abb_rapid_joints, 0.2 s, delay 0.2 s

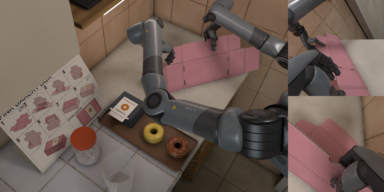R joints 50 15 -19 57 27 -96 31, 655 -182 1050, -53 8 -84, 83 -16 -54, 0, tips 16 40 121, 24 54 122, 6 54 123, -13 54 120. L joints 56 34 -39 67 92 -79 -68, 651 104 1097, 6 -4 -100, 12 99 -3, 33, tips 16 -22 123, 26 -72 125, 6 -71 124, -13 -40 67. Torso joints 850. Base. Camera -93 639 1995, 54 -32 -78, -51 -86 1
T_ROB_R: MoveAbsJ [49.7,14.9,-19.0,57.1,26.8,-96.2,31.1], vmax, fine, tool0;
T_ROB_R: g_MoveTo 0.0;
T_ROB_R: Set_thumb [16.4,40.4,121.4];
T_ROB_R: Set_index [24.2,54.0,122.4];
T_ROB_R: Set_middle [5.6,54.1,122.7];
T_ROB_R: Set_ring [-13.2,53.9,120.0];
T_ROB_L: MoveAbsJ [56.1,34.1,-39.3,66.8,92.3,-79.2,-68.2], vmax, fine, tool0;
T_ROB_L: g_MoveTo 33.2;
T_ROB_L: Set_thumb [16.3,-22.0,123.3];
T_ROB_L: Set_index [25.8,-71.9,124.6];
T_ROB_L: Set_middle [5.6,-71.5,124.5];
T_ROB_L: Set_ring [-13.1,-40.0,66.8];
Set_torso [849.9];
Set_base [0.0,0.0,0.0];

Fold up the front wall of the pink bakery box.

T_ROB_R: MoveAbsJ [53.6,14.0,-21.1,46.7,26.6,-87.3,30.0], vmax, fine, tool0;
T_ROB_R: Set_thumb [20.3,64.9,109.6];
T_ROB_R: Set_index [23.1,42.8,117.3];
T_ROB_R: Set_middle [5.6,47.7,119.7];
T_ROB_R: Set_ring [-12.9,50.0,119.0];
T_ROB_L: MoveAbsJ [49.0,41.5,-38.9,82.6,93.2,-77.6,-62.0], vmax, fine, tool0;
T_ROB_L: g_MoveTo 47.9;
T_ROB_L: Set_thumb [17.3,-15.2,123.3];
T_ROB_L: Set_index [26.4,-77.6,124.6];
T_ROB_L: Set_middle [5.6,-78.7,124.5];
T_ROB_L: Set_ring [-13.1,-39.9,66.5];
Set_base [0.1,0.0,0.0];
